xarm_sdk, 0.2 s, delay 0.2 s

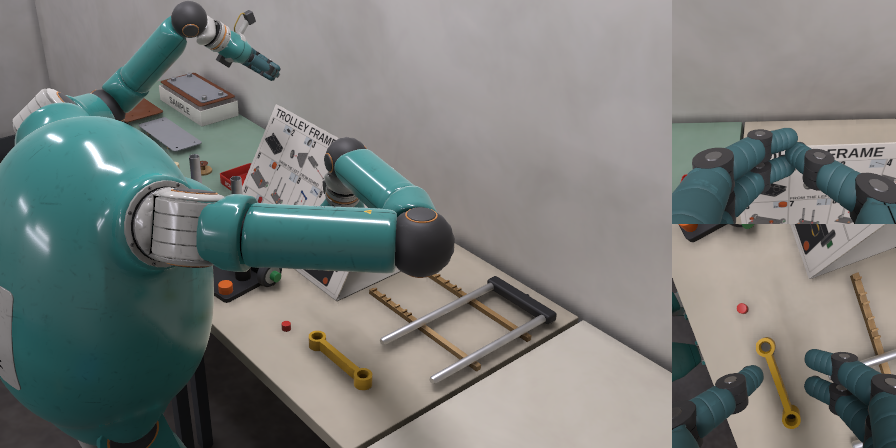R 356 -151 953, 5 20 -98, 95 -31 -1, 31, tips 0 -24 145, 12 24 147, -12 23 147. L 542 298 1139, 77 -9 -63, -11 -99 1, 0, tips 0 10 143, 12 2 144, -12 2 144. Base. Camera -466 -1174 1823, 54 67 -52, 78 -63 -1
right.set_servo_cartesian([356.5, -150.5, 953.3, -179.2, -12.1, 71.9])
right.set_gripper_position(207)
right.move_thumb(0.0, -24.4, 145.4)
right.move_index(11.5, 23.7, 146.6)
right.move_middle(-11.5, 23.1, 146.9)
left.set_servo_cartesian([542.4, 297.8, 1139.4, 179.3, -50.6, -5.8])
left.set_gripper_position(0)
left.move_thumb(0.0, 9.7, 142.9)
left.move_index(11.5, 1.6, 144.3)
left.move_middle(-11.5, 1.6, 144.3)
base.move(0.0, 0.0, 0.0)

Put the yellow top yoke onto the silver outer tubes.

right.set_servo_cartesian([329.7, -193.5, 883.9, -180.3, -18.0, 86.2])
right.set_gripper_position(208)
right.move_thumb(0.0, -24.5, 145.4)
right.move_index(11.5, 23.8, 146.5)
right.move_middle(-11.5, 23.2, 146.9)
left.set_servo_cartesian([542.4, 297.9, 1139.3, 179.3, -50.6, -5.8])
left.move_thumb(0.0, 14.1, 144.4)
left.move_index(11.5, -1.9, 145.9)
left.move_middle(-11.5, -1.9, 145.9)
base.move(0.0, 0.1, 0.0)
